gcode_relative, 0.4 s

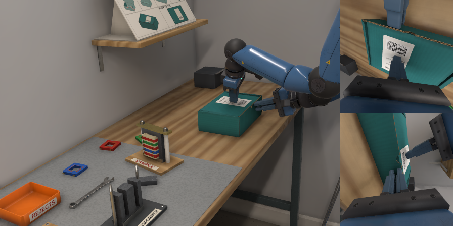R 445 -6 65, 95 -1 -30, 30 0 95, 8. L 533 23 92, 20 -37 -91, 1 93 -37, 0. Base. Camera -18 1350 595, 50 -79 -36, -86 -51 -7

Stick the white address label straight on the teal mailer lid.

T1 G91 G1 X0.3 Y-0.4 Z-0.1 A0.0 B0.0 C0.0 S9.3
T2 G91 G1 X-33.1 Y0.0 Z-1.4
